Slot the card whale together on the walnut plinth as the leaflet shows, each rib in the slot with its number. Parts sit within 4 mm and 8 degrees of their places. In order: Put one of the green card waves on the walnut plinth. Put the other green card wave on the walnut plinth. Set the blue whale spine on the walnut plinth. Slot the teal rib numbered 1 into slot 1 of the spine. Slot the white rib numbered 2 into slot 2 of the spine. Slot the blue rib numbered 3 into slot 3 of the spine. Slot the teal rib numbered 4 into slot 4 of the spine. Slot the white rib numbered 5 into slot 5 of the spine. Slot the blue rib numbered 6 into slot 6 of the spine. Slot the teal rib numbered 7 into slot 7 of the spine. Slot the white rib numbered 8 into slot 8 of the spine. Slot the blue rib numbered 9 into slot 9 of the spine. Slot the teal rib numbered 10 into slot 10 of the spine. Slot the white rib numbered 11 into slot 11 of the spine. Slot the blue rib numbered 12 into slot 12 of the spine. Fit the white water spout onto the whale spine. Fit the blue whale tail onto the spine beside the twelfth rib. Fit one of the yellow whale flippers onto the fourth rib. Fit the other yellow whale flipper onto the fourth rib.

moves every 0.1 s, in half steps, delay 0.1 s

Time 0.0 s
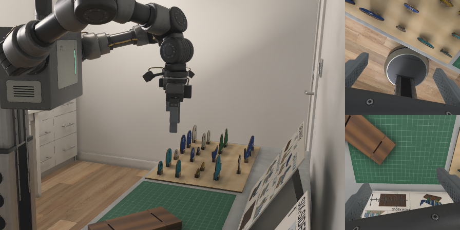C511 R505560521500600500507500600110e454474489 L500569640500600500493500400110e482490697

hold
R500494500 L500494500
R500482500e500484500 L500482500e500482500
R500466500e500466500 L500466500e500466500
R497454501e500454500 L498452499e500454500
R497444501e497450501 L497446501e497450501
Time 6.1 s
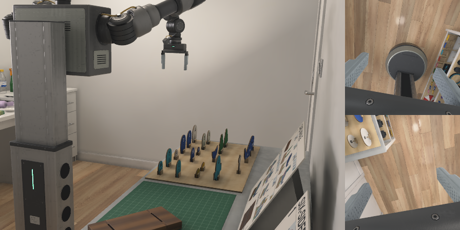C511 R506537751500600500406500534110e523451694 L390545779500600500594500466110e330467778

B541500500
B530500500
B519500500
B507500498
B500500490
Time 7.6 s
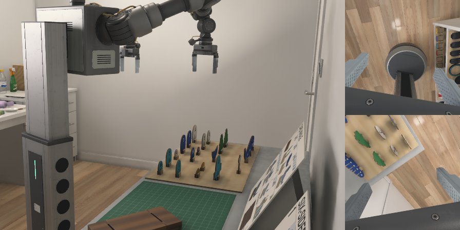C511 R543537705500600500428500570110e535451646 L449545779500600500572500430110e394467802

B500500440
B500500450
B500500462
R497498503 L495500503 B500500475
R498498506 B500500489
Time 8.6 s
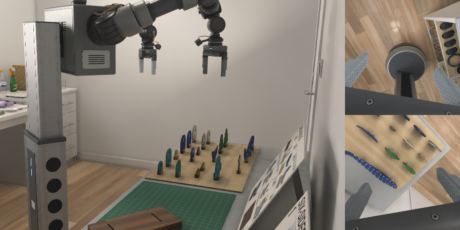C511 R548537679500600500441500581110e530451622 L468545768500600500559500419110e418466800

hold
hold
hold
R503498505500496500500
R510504509500492500460
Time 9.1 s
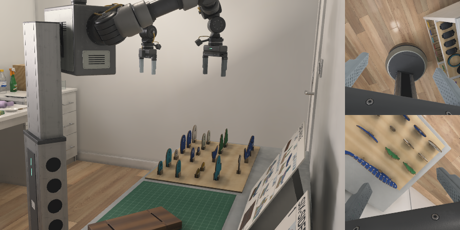C511 R549536680500600500440500580110e530451623 L468545768500600500559500419110e418466800

R520534517500484500460
R528568524500476500460
R534588530500470500460
R536592533500470500460
R535592535501468498460
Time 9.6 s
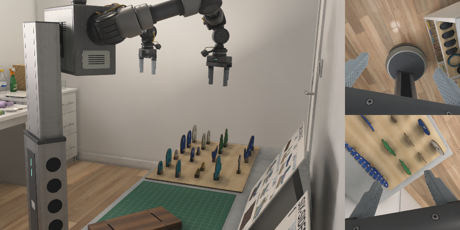C511 R556553686499600500425500566057e533461633 L468545768500600500559500419110e418466800

R534590532501468498467e508572551
R534590532501470498500e507584551
R534592532501470498500e500580551
R536592533501470498500e495584555
R534592532501470498500
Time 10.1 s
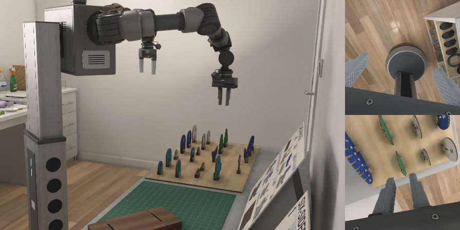C511 R565577694500600499409500542024e534482648 L468545768500600500559500419110e418467800

R524590525501478498500
R514582515501488498500
R506562506e487560521
R502544501503498499500
R501522498
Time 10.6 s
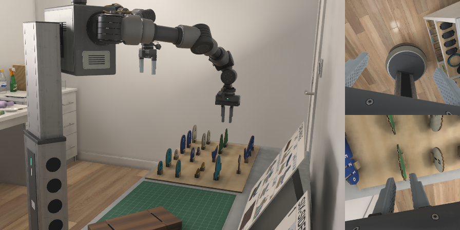C511 R568596698500600500405500532024e530499657 L468545768500600500559500419110e418467800

R501506498500500500500
hold
hold
R499510497
R499524496
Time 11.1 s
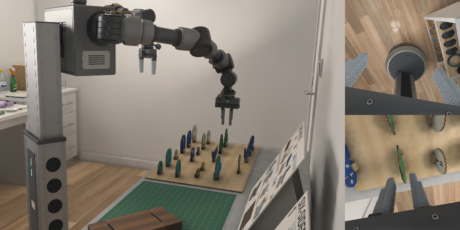C511 R568598698500600500405500532024e529500657 L468545768500600500559500419110e418467800

R499536496
R500538500
R497536501
R497528501
R498516499
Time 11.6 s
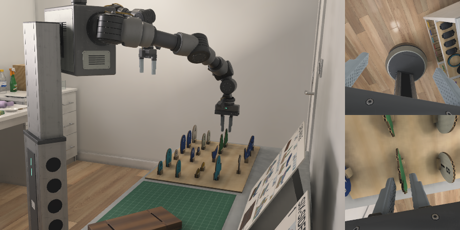C511 R568607697500600500405500532024e527508660 L468545768500600500559500419110e418467800

hold
hold
R500500500500500500476
hold
hold
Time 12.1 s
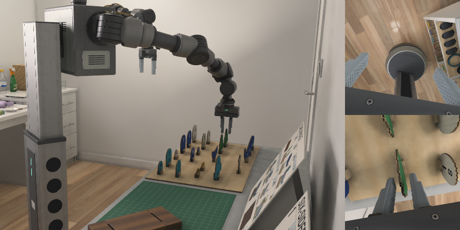C511 R568608697500600500405500532021e527509660 L468545768500600500559500419110e418467800

hold
hold
hold
hold
hold
R498482499
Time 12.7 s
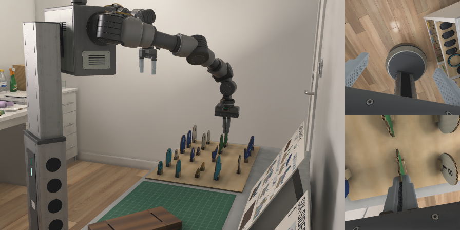C511 R568608697500600500405500532003e527509660 L468545768500600500559500419110e418467800

R498462499
R497432495
R496412486
R491400470500496500500e533412437
R481406450500492500500
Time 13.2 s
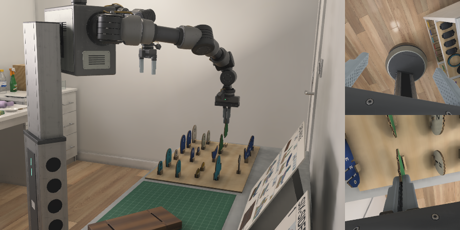C511 R567590695501600500405501531003e533493650 L468545768500600500559500419110e418466800

R472426426499490502500
R465452408499490502500
R462476397499488502500
R460494392499486502500e508480380
R458506390499486502500e501490389
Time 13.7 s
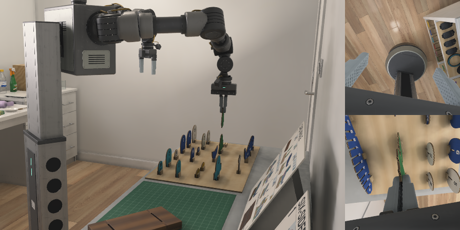C511 R558579671501600500402501520003e538481620 L468545768500600500559500419110e418467800

R460510392499486502500e494494389
R459510394499486502500
R459512394500486500500
R459512394500486500500
R458512391499486502500e468522386
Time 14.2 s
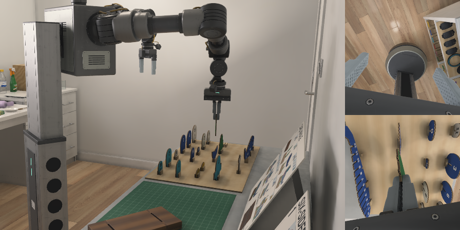C511 R548581643501600500400501507003e535482591 L468545768500600500559500419110e418467800

R458510391499486502500
R460510392500486500500
R459510394500488500500
R459510394498488499500
R459512394498486499500
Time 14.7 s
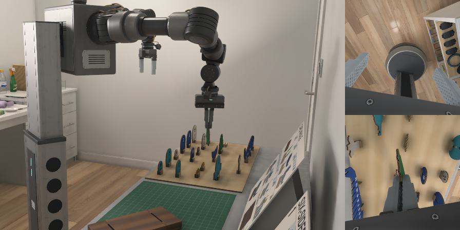C511 R537584614501600500400501495003e521488562 L468545768500600500559500419110e418466800

R458512396499486502500
R459512394499486502500
R459510394500486500500
R459510394500486500500
R460510392500486500500
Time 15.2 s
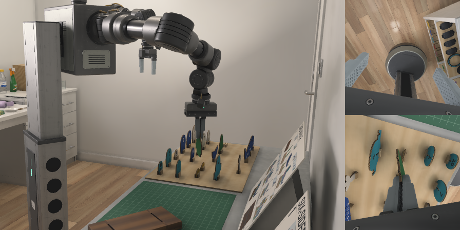C511 R526587587500600501402500482003e497494539 L468545768500600500559500419110e418466800

R459512394498486499500e403498443
R459512394498486499500e408484453
R461510395498486499500
R461508395500488500500
R459510394500488500500
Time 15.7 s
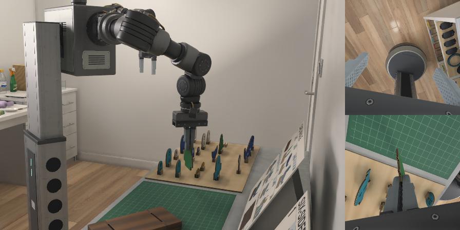C511 R516590558500600500405500470003e472492527 L468545768500600500559500419110e418467800

R458510391500486500500e420494480
R460510392498486499500e429498485
R459512394498486499500
R459512394500486500500
R460510396500486500500
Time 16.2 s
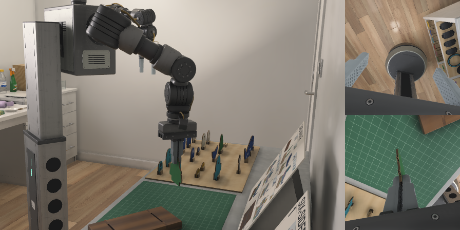C511 R505593530500600500409500458003e455490524 L468545768500600500559500419110e418466800

R461510395498486499500e468492496
R460510392498486499500e475500498
R461510395500486500500
R462512403500486500500
R475520435e501518498
